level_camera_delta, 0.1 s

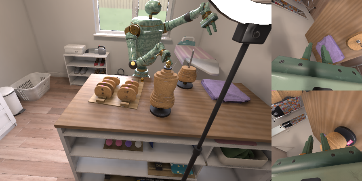R 325 442 1149, 41 47 -78, -5 87 50, 25. L 580 157 1106, 23 70 -68, -41 70 58, 29. Base. Camera 1443, 2 53 85, 100 -5 0

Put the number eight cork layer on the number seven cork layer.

R452503477519503502500 L500500500500500500500 B500500500
